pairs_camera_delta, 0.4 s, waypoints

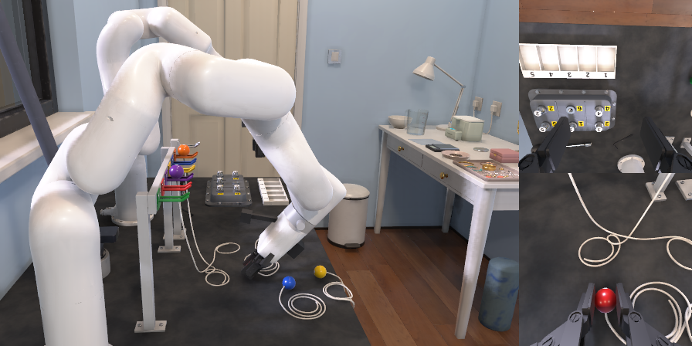R -15 215 1044, -65 71 27, 7 -29 95, 28. L -3 -76 1485, 0 96 27, 10 27 -96, 89. Camera 547, 2 -96 -29

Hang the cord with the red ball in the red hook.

R: position x=+5 y=-62 z=-33 rotation rx=-0.2 ry=-0.8 rz=-0.6 grip=-10
